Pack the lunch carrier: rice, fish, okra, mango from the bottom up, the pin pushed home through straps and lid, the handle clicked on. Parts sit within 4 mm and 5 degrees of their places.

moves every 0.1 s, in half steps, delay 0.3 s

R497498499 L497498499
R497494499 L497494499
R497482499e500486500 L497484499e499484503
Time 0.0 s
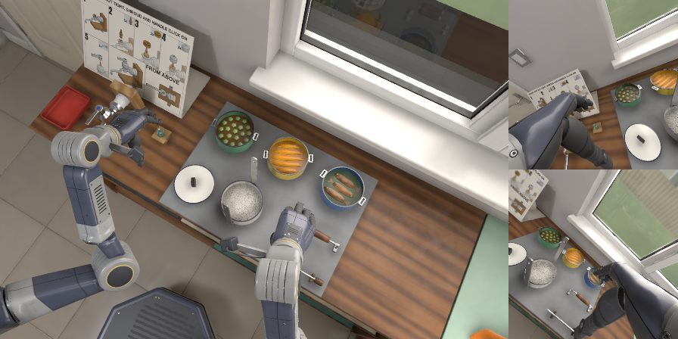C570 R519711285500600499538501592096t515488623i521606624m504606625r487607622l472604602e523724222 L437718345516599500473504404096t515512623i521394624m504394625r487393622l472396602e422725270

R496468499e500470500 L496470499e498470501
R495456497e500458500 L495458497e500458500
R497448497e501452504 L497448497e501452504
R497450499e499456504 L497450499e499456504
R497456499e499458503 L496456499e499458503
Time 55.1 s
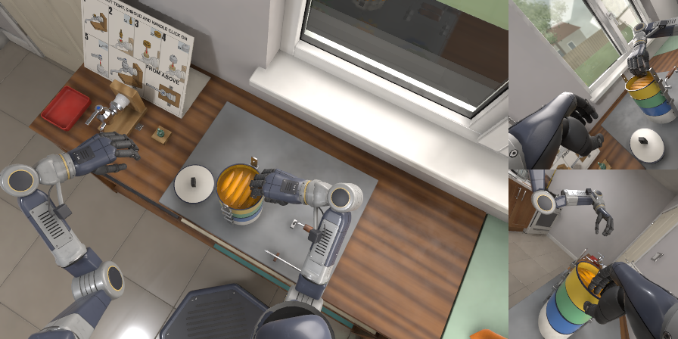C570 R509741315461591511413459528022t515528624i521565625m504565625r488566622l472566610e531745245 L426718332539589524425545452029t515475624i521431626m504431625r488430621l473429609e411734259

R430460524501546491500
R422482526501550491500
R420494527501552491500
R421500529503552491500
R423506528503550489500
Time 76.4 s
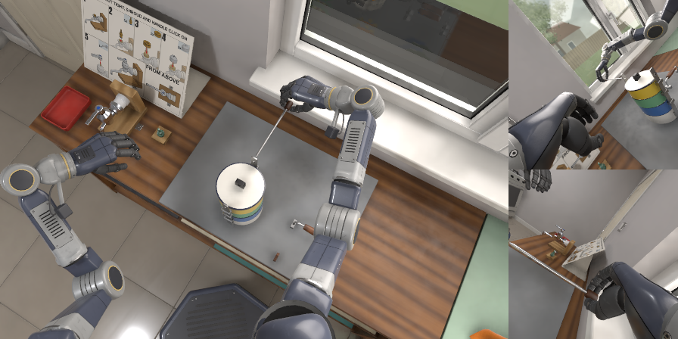C570 R528734379466593516420463547013t515535624i521562625m504562625r488557622l472558609e550711289 L426718332538589524425545452029t515475624i521431626m504431625r488430621l473429609e411734259

hold
R497496497500498500500
R496494493500496500500
R495494491500496500500e506494500
R495496489
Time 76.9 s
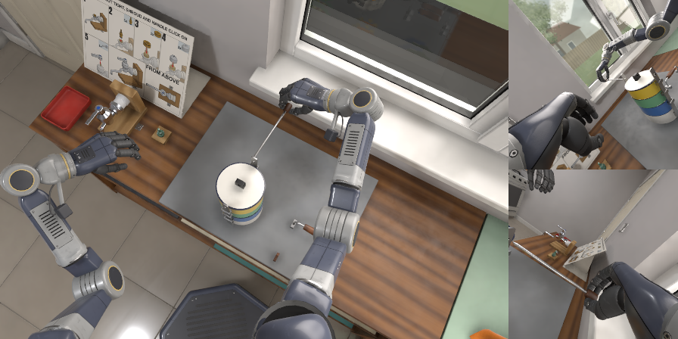C570 R528735378466593517420462546012t516535624i521562625m504562625r488557622l472558609e550713287 L426718332538589524425545452029t515475624i521431626m504431625r488430621l473429609e411734259

R494498487
R492498488
R493498492
R496498495
hold
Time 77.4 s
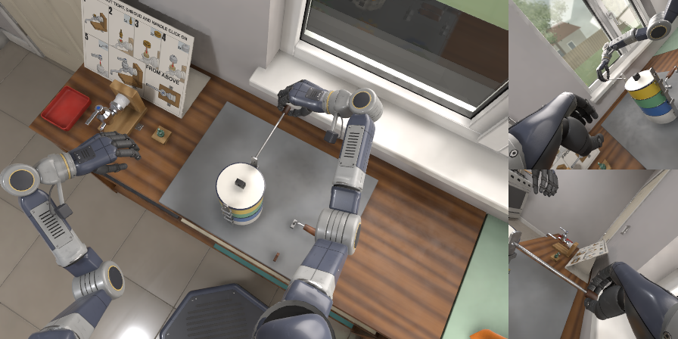C570 R527734376466593516419462545013t516535624i521562625m504562625r488557622l472558609e551714286 L426718332538589524425545452029t515475624i521431626m504431625r488430621l473429609e411734259

Rt501518494
R496498495
R490498480
R481498466
R476498457
R473498454
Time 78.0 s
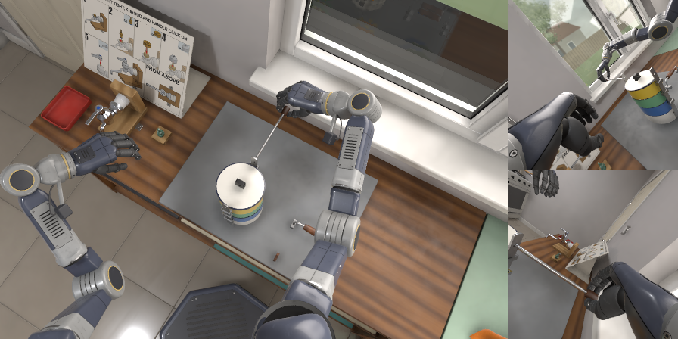C570 R526734374466593516419462545013t516535624i521562625m504562625r488557622l472558609e550716285 L426718332538589524425545452029t515475624i521431626m504431625r488430621l473429609e411734259

R473498454500500500500
R477498459
R484498467
R487498477500500500500
hold
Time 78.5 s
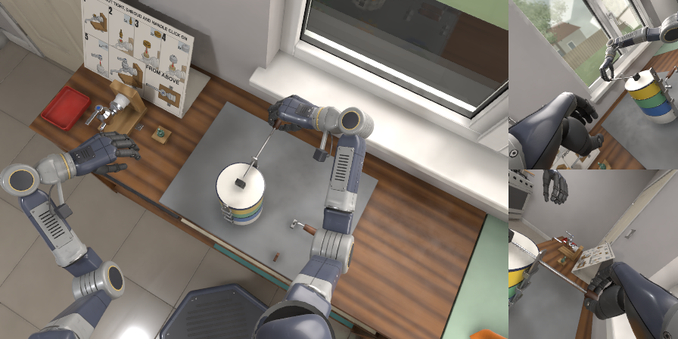C570 R519734363466593516419463545013t516535624i521562625m504562625r488557622l472558609e548726276 L426718332538589524425545452029t515475624i521431626m504431625r488430621l473429609e411734259

hold
R499498498
hold
R498498494
R490498482
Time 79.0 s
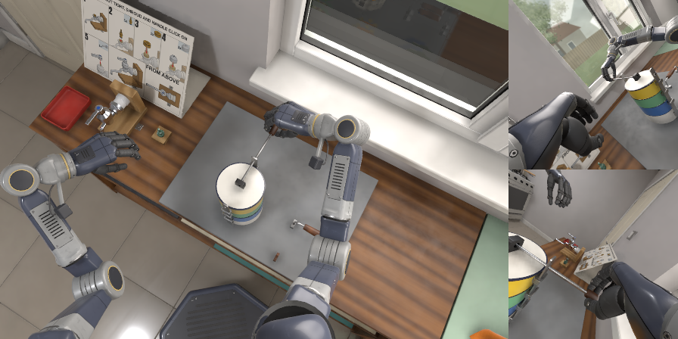C570 R518734360466593516419463545013t516535624i521562625m504562625r488557622l472558609e548728274 L426718332538589524425545452029t515475624i521431626m504431625r488430621l473429609e411734259

R482498468
R476498457
R475498453
R473498454
R474500456
R477500459
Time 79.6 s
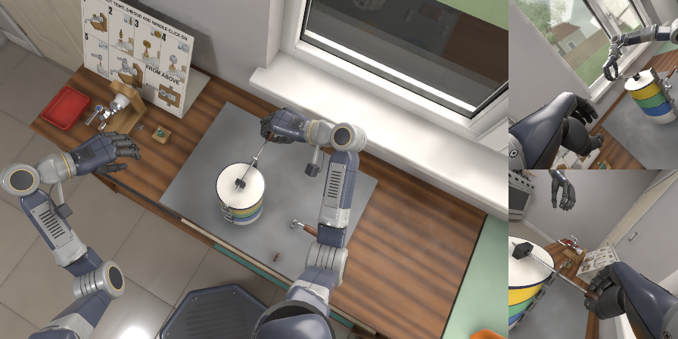C570 R514734354467593516419463545013t516535624i521562625m504562625r488557622l472558609e546732270 L426718332538589524425545452029t515475624i521431626m504431625r488430621l473429609e411734259

R480498462
R484498469500500500500
R487498479
hold
hold
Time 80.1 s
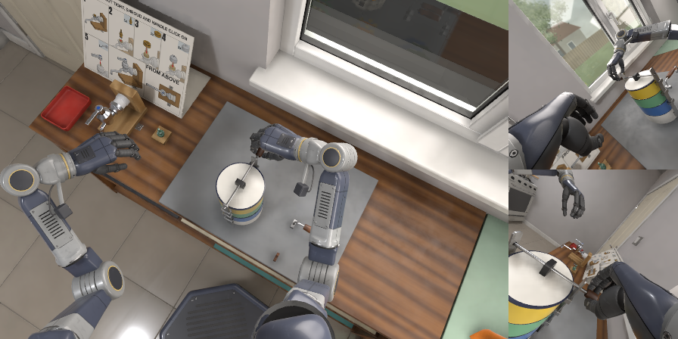C570 R508735343467593517419463545013t516535624i521562625m504562625r488557622l472558609e542738262 L426718332538589524425545452029t515475624i521431626m504431625r488430621l473429609e411734259

R499498498
hold
Rt500513496i500490497m500495499
Rt500504499i500497499m500498500
Rt500499500i500501500m500501500r500501500l500501500
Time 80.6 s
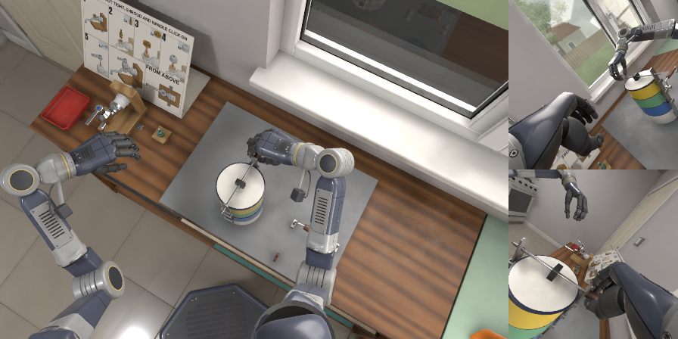C570 R506735341467593516419463545013t516535624i521562625m504562625r488557622l472558609e540739260 L426718332538589524425545452029t515475624i521431626m504431625r488430621l473429609e411734259

Rt500498500i500502500m500502500r500503500l500503500
Rt500497500i500503500m500504500r500504500l500504500
Rt500497500i500504500m500504500r500505500l500505500
Rt500493500i500505500m500505500r500510500l500509500
Ri500503500m500503500l500509500
